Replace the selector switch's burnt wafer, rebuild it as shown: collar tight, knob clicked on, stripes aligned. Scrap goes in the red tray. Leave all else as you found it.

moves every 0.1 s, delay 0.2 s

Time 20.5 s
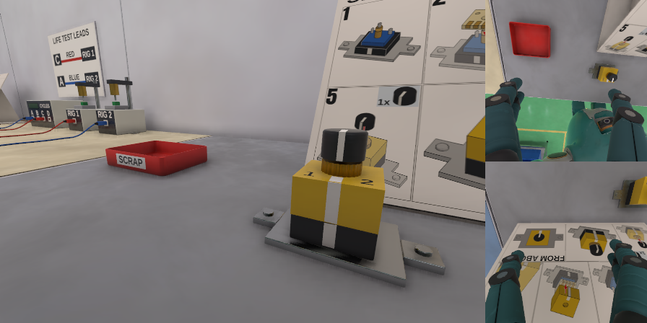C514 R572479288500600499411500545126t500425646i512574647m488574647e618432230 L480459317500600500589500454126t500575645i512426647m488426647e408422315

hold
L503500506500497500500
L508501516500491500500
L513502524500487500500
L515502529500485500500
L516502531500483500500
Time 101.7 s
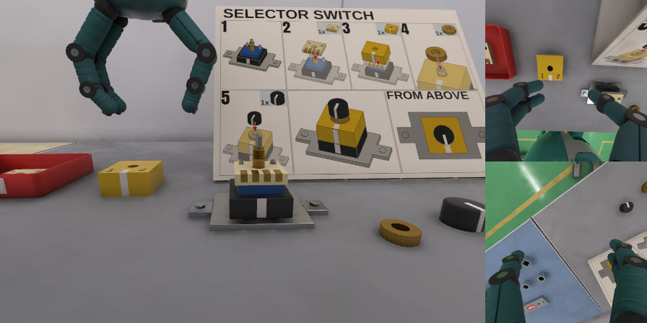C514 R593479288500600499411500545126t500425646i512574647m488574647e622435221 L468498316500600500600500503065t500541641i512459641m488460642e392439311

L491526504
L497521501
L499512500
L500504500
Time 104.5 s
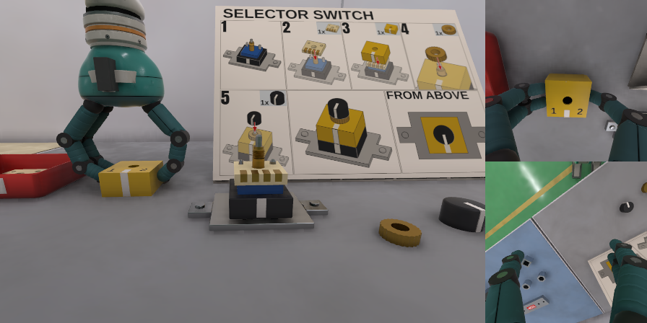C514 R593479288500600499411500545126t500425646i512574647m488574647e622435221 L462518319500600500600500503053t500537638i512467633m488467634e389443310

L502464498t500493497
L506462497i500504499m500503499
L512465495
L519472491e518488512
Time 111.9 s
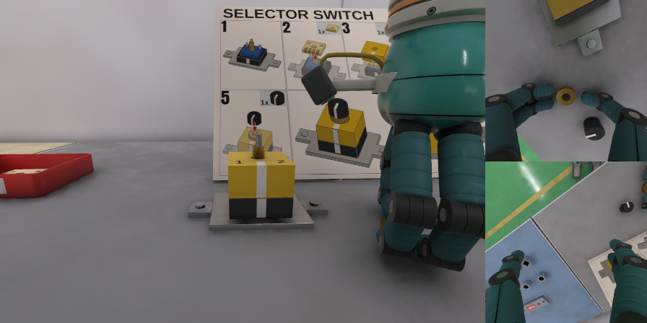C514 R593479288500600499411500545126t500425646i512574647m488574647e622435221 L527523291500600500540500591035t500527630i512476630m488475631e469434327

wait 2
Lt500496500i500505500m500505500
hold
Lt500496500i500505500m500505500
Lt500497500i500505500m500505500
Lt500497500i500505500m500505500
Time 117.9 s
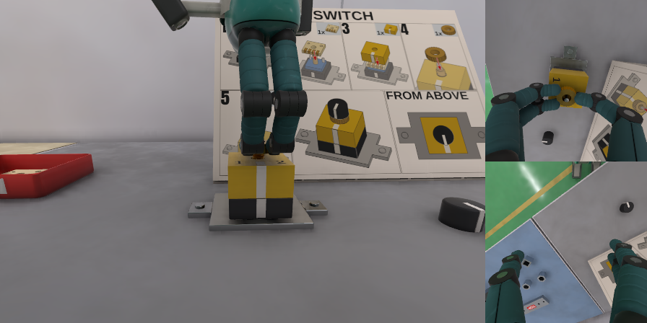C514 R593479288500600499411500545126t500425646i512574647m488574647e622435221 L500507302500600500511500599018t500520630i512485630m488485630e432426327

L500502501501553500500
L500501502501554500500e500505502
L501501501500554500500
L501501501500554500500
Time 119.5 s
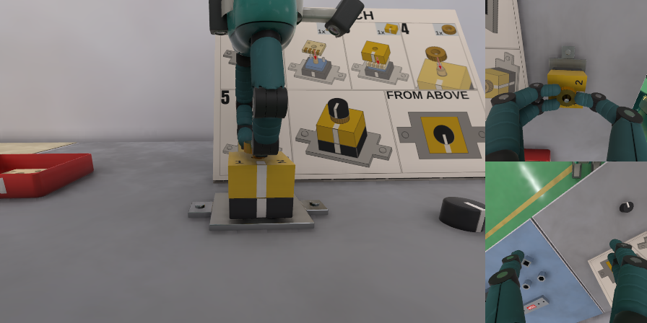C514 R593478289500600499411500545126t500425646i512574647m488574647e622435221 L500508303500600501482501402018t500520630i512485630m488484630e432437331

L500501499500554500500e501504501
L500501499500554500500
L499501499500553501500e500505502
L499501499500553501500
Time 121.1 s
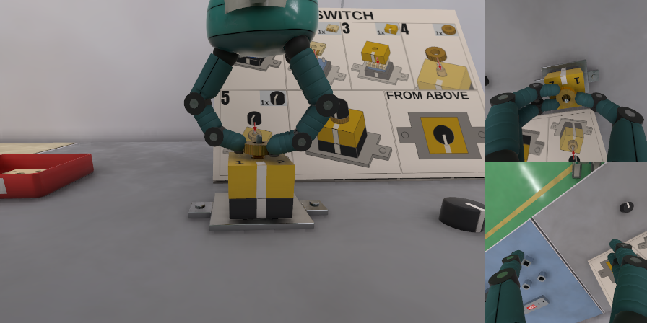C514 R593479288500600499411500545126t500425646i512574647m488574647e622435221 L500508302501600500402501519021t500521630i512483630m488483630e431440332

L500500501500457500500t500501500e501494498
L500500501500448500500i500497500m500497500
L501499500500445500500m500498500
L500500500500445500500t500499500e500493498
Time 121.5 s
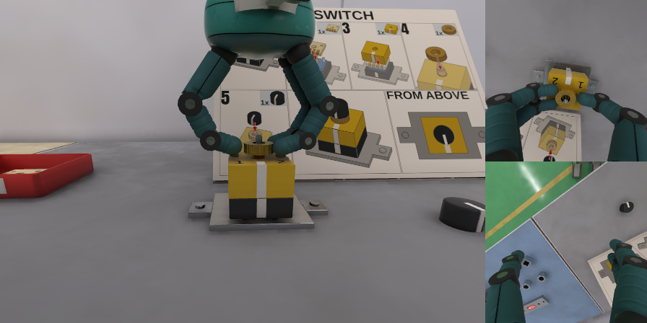C514 R593479288500600499411500545126t500425646i512574647m488574647e622435221 L500508303500600500406500466027t500524630i512480630m488480630e431439331

L500500500500446500500
L500499500500446500500
L500500500500445500500e501494498
L500500500500445499500
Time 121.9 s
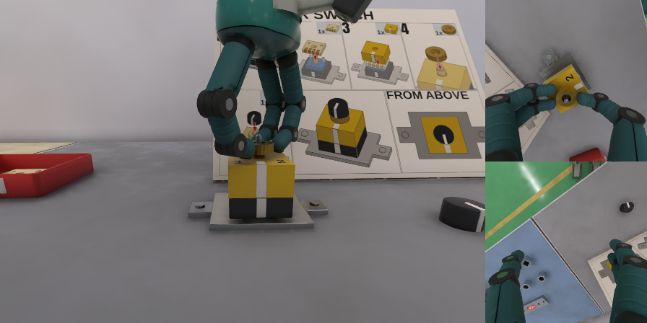C514 R593479288500600499411500545126t500425646i512574647m488574647e622435221 L500508303500600500471500404027t500523630i512479631m488479631e432437331

L500500500500446499500
L500500500500446500500e501494498
L501499500500445500500
L501499500500445500500
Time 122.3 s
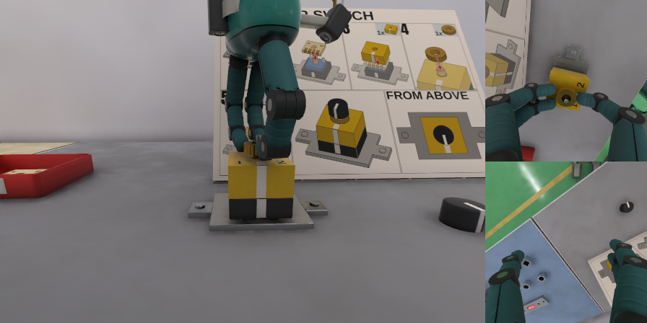C514 R593479288500600499411500545126t500425646i512574647m488574647e622435221 L500508302500600500541500409027t500523630i512479631m488479631e432434330

L500500500500446500500e500492497
L500500500500446500500
L500500500500445500500
L500500500500445500500e501494498
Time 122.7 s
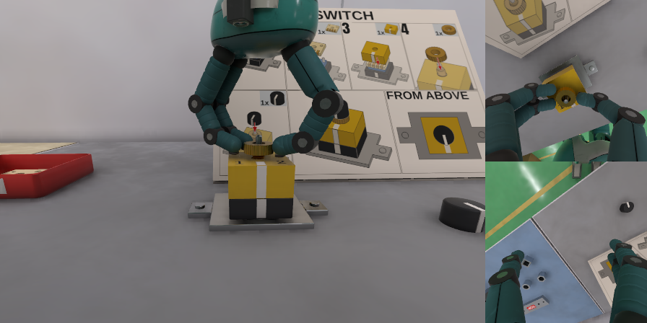C514 R593479288500600499411500545126t500425646i512574647m488574647e622435221 L500508303500600500595500468027t500523630i512479631m488479631e432431329

L500500500500445500500
L500500499500446500500
L500500500500446500500e501493497
L500500500500445500500
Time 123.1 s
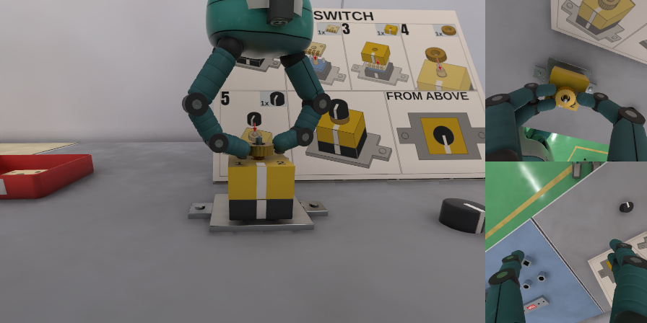C514 R593479288500600499411500545126t500425646i512574647m488574647e622435221 L500508302500600500588500547027t500523630i512479631m488479631e432430328

L500499500500445500500
L500500500500446500500e500492497
L500500500500446500500
L500500500500446500500
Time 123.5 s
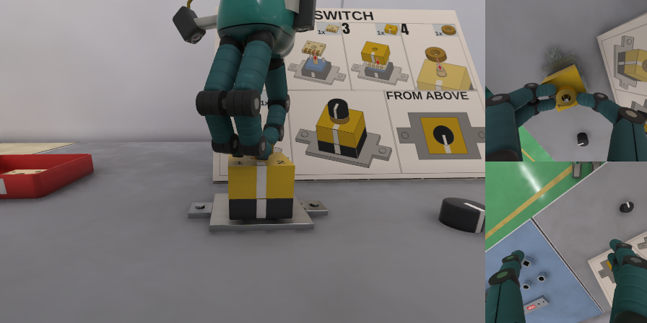C514 R593479288500600499411500545126t500425646i512574647m488574647e622435221 L500508302500600500526500597027t500523630i512479631m488479631e433426327

L500500500500446500500e500493497
L500500500500445500500
L500499500500449500500e501492496
L500500500500468499500
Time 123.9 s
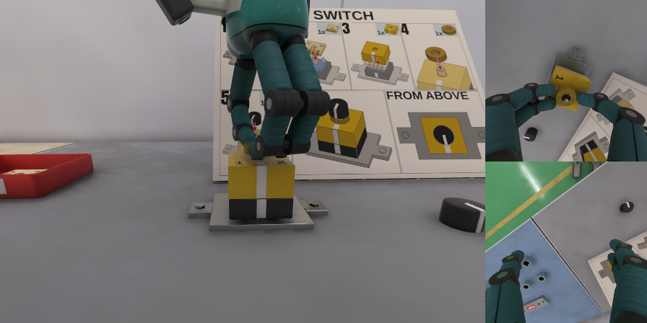C514 R593479288500600499411500545126t500425646i512574647m488574647e622435221 L500508302500600500439500579027t500523630i512479631m488479631e433423325

L500500500500489499500
L500500500500498500500
hold
hold
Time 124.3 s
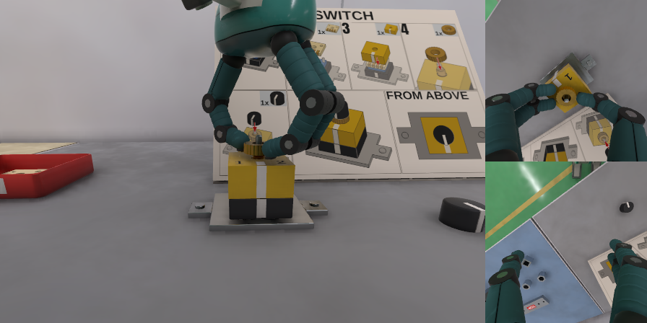C514 R593479288500600499411500545126t500425646i512574647m488574647e622435221 L500508302500600500425500566027t500523630i512479631m488479631e433422324

L500500500500501500500t500495500i500504500m500504500
Lt500494500i500505500m500505500
L500500500500501500500t500500499i500505500m500505500
Lt500501499i500505500m500505500
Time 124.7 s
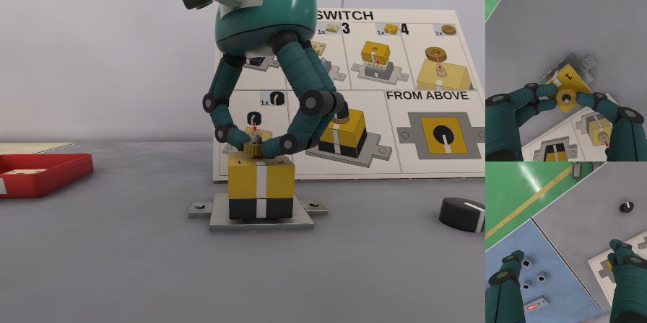C514 R593479288500600499411500545126t500425646i512574647m488574647e622435221 L500508303500600500426500567022t500520630i512481631m488481631e433422324

L501500500500501500500i500501500m500505500
L500500500500505500500t500498499i500501499m500501499
L500500500500524500500t500494497i500503498m500502498
L500500500500544500500t500490495i500506496m500505496e499504502
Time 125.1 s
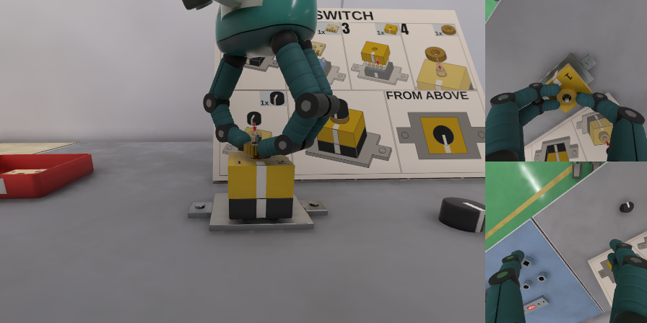C514 R593479288500600499411500545126t500425646i512574647m488574647e622435221 L500508302500600500428500569020t500522630i512484631m488485631e433422325

L500500500500552500500t500492496i500506497m500505497
L500500500500554500500t500492497
L500500500500555500500i500507497m500507497e499506503
L500500500501555500500
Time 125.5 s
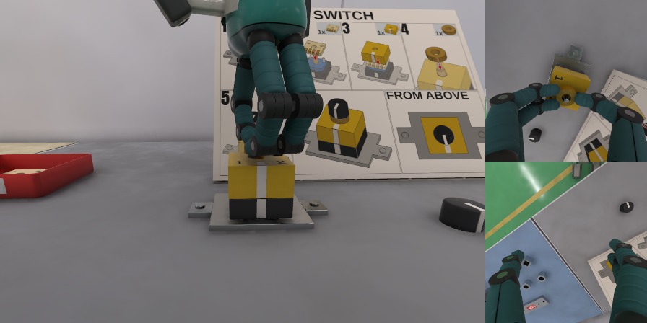C514 R593479288500600499411500545126t500425646i512574647m488574647e622435221 L500508302501600499502501600019t500520629i512484630m488484630e433426326

L500500500501554500500t500491496i500509496m500508496
L500500501500554500500e499506502
L500500501500555500500
L500500501501555500500
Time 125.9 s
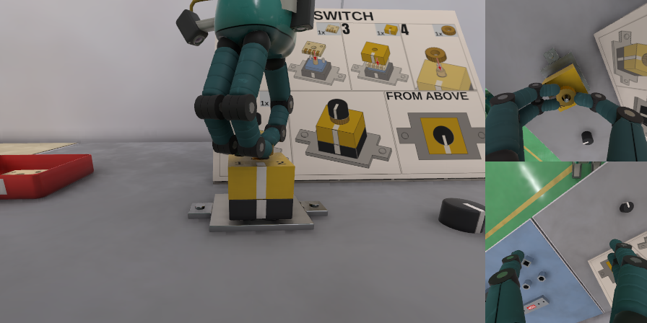C514 R593479288500600499411500545126t500425646i512574647m488574647e622435221 L500508302500600499567500574018t500519629i512484630m488484630e432428327

L500500501501555500500e501505502
L500500501500555500500
L500500500500555500500
L500500501500554500500e499505502
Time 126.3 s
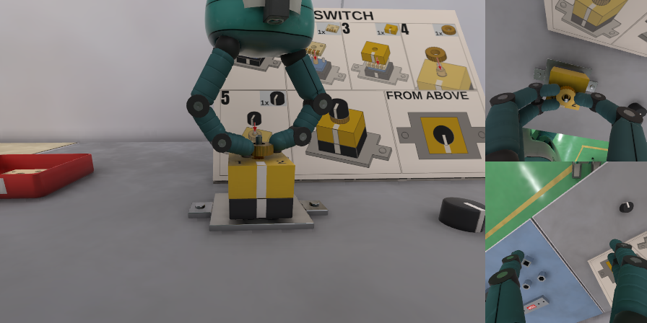C514 R593479288500600499411500545126t500425646i512574647m488574647e622435221 L500508302500600500600500501018t500519629i512484631m488484631e432431328

L500500501500554500500
L500500500500555500500
L500500500500555500500e499505502
L500500500500555500500
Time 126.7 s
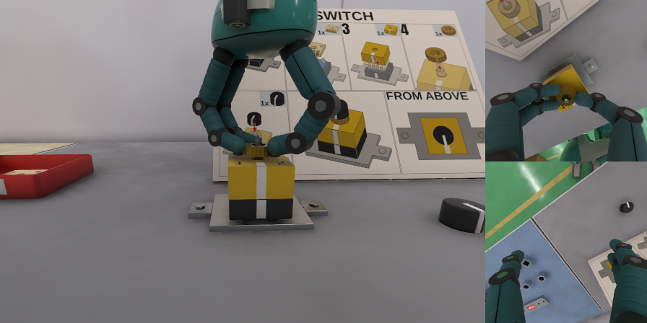C514 R593479288500600499411500545126t500425646i512574647m488574647e622435221 L500508302500600500569500428018t500519629i512484631m488484631e432434330

L501500500500555500500e499505502
L500500500499554500500
L500500500499554500500e498504501
L500500500500555500500
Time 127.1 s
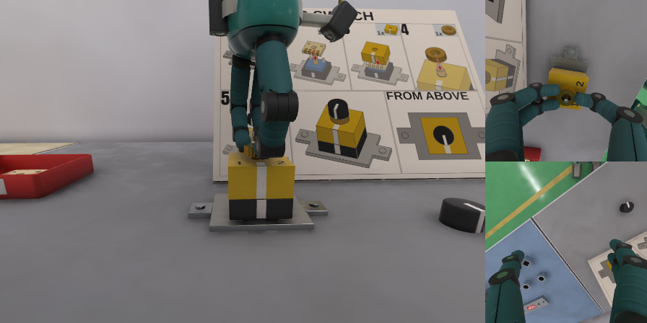C514 R593479288500600499411500545126t500425646i512574647m488574647e622435221 L500508302500600500494500400018t500519629i512484631m488484631e432436330

L500500500500555500500
L500500500500555500500e500504501
L500500500500554501500
L500500500500554501500
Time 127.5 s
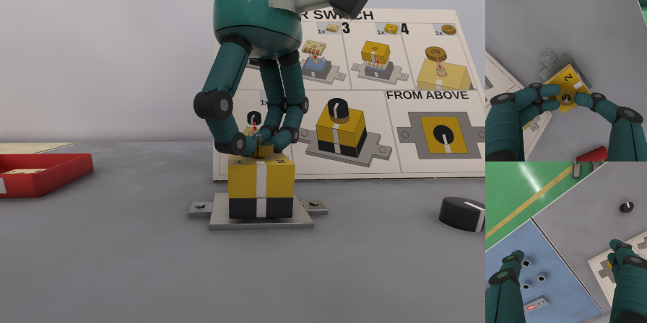C514 R593478289500600499411500545126t500425646i512574647m488574647e622435221 L500508302501600500423501436018t500519629i512484631m488484631e431438331

L500500500499555501500e500506502
L500500500500551500500
L500500500500532500500
hold
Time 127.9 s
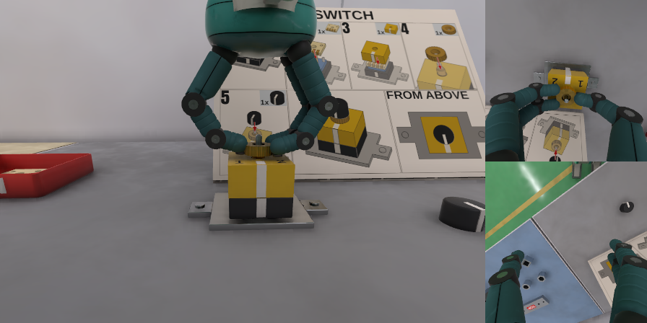C514 R593479288500600499411500545126t500425646i512574647m488574647e622435221 L500508302501600500401501511018t500519629i512484631m488484631e431440332

L500500500500502501500
hold
L500500500500500500500
Lt500493498i500507497m500507497
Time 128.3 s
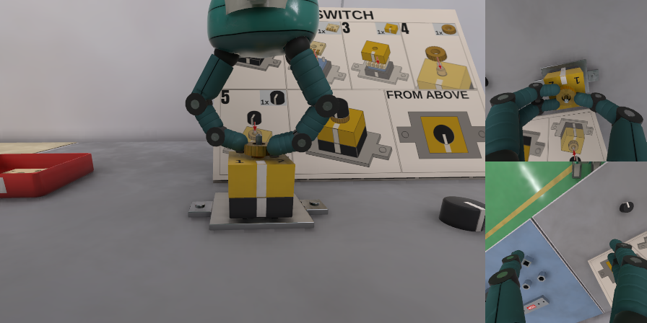C514 R593478289500600499411500545126t500425646i512574647m488574647e622435221 L500508302500600500402500521018t500519629i512484631m488484631e432441332

Lt500498499i500502499m500502499
L500500500500499500500t500501500i500499500m500499500
Lt500502500i500498500m500498500
L500500500500495500500t500503500i500496500m500496500
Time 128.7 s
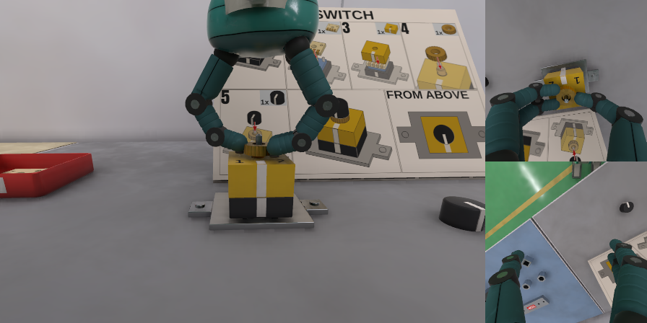C514 R593478289500600499411500545126t500425646i512574647m488574647e622435221 L500508303501600500402501520020t500521630i512483631m488484631e431441332

L500500500500476500500t500503500e500496499
L500500500500457500500
L500500500500448500500t500500499i500498500m500497500e501493498
L501501500500446500500t500499500m500498500
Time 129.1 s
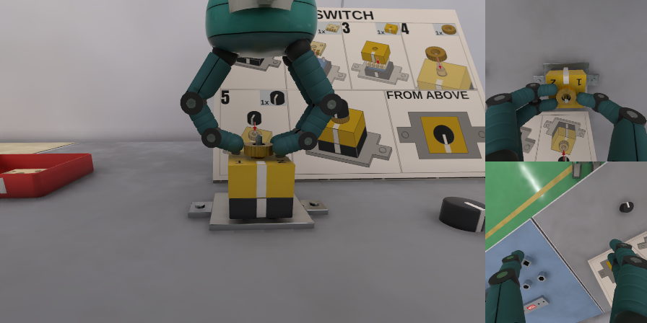C514 R593479288500600499411500545126t500425646i512574647m488574647e622435221 L500508303500600500401500486026t500524630i512480631m488480631e431440332

L501500500500445500500
L500500500500445500500e500494498
L499500500500445500500
L500500500500445500500e500493498
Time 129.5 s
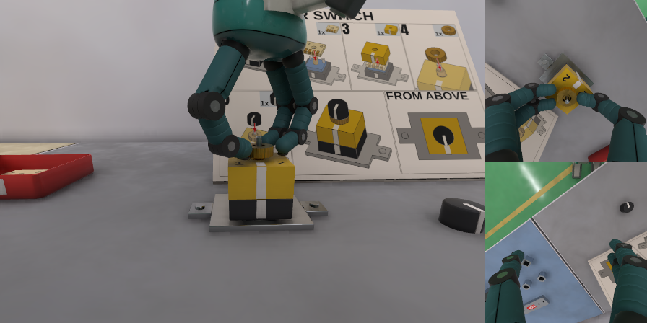C514 R593479288500600499411500545126t500425646i512574647m488574647e622435221 L500508303500600500443500418027t500523630i512479631m488479631e432438331

L500500500500445500500
L500500500500446500500
L500500500500446500500e500494498
L500500500500445499500
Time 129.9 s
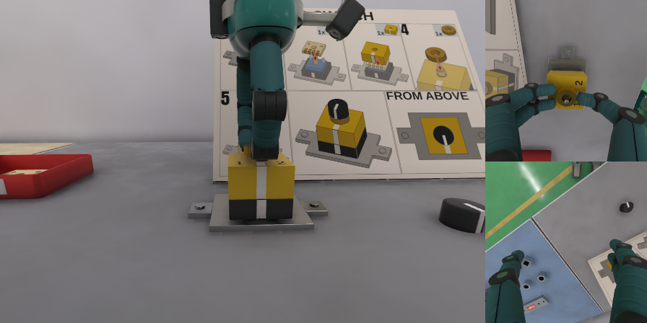C514 R593479288500600499411500545126t500425646i512574647m488574647e622435221 L500508303500600500521500402027t500523630i512479631m488479631e432436330

L500499500500445499500e499494497
L500500500500446500500
L501500500500445500500e502492497
L500500500500445500500
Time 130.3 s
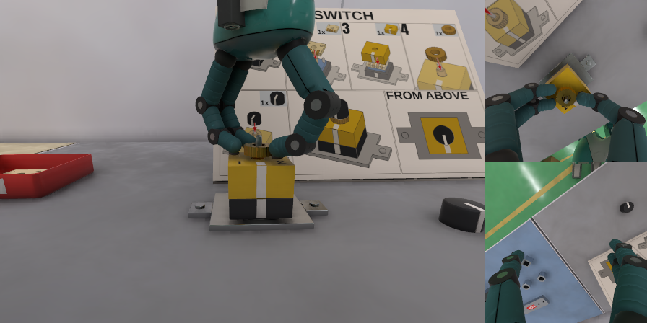C514 R593479288500600499411500545126t500425646i512574647m488574647e622435221 L500508303500600500591500457027t500523630i512479631m488479631e432433329

L500499500500445500500
L500500500500445500500e501493498
L500500500500445500500
L500500500500446500500
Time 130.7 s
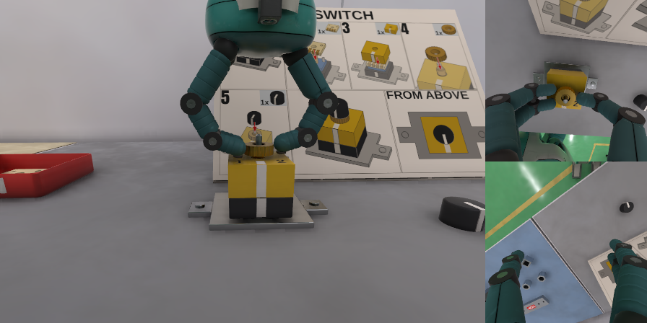C514 R593479288500600499411500545126t500425646i512574647m488574647e622435221 L500508303500600500596500528027t500523630i512479631m488479631e432430328

L500501499499446500500e501493497
L500500500500445500500
L500499500500445500500
L500500500500446500500e501493497
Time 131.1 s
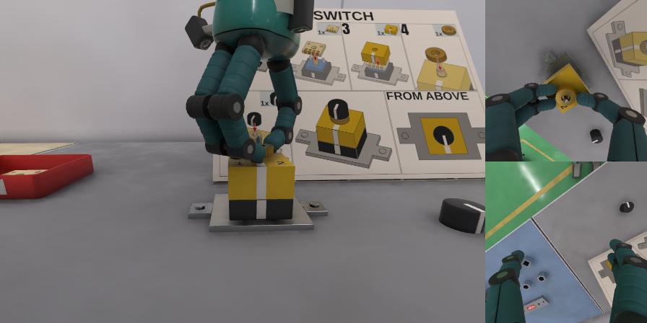C514 R593479288500600499411500545126t500425646i512574647m488574647e622435221 L500508302500600500545500589027t500523630i512479631m488479631e433427327

L500500500500446500500
L500500500500445500500
L500500500500445500500e501492496
L500500500500449500500
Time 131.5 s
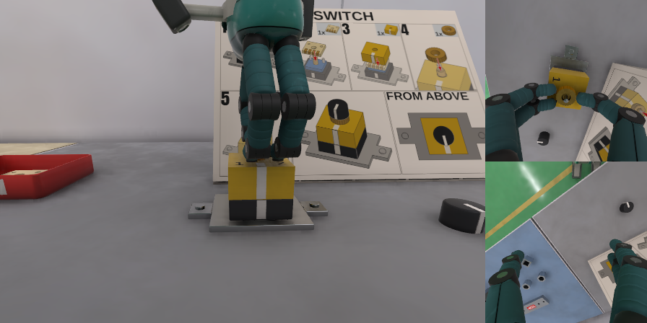C514 R593479288500600499411500545126t500425646i512574647m488574647e622435221 L500508302500600500465500594027t500523630i512479631m488479631e433425326

L500500500500468500500
hold
hold
L500500500500500500500
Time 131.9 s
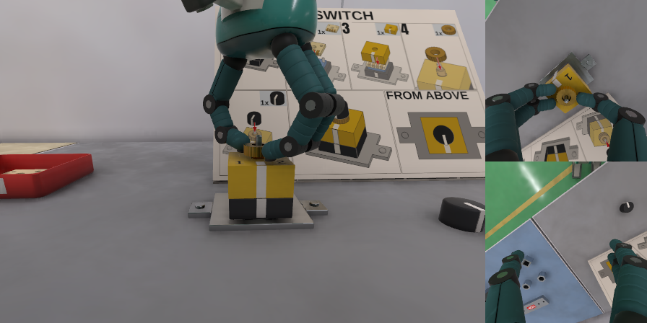C514 R593479288500600499411500545126t500425646i512574647m488574647e622435221 L500508303500600500425500567027t500523630i512479631m488479631e434423325

hold
Lt500495500i500505500m500505500
Lt500494500
L500500500500501500500t500498500i500505500m500505500
Lt500501500i500505500m500505500
L501500499500501500500i500501500m500505500
